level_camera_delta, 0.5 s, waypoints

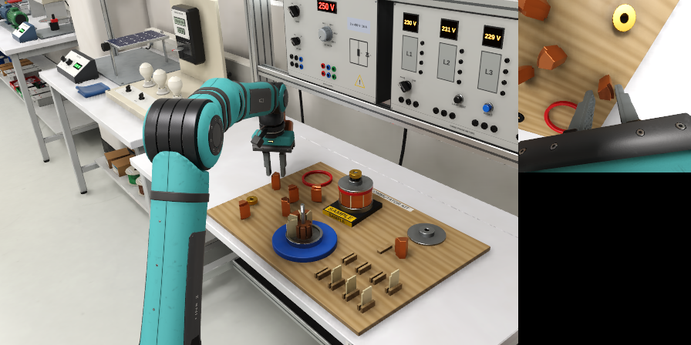R -16 727 1353, 0 100 0, -96 0 29, 32. Camera 796, -4 47 88, 100 9 0

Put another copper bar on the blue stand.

R501490497500500500468
